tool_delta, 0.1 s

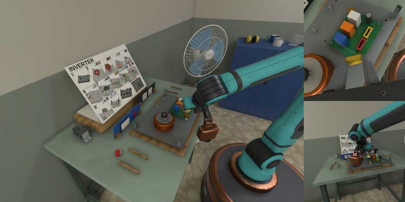R 171 449 568, -13 81 57, 98 0 22, 28. Base. Camera 1385, -1 58 82, 100 1 0

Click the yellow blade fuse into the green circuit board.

R527527522529518466487 B500500500
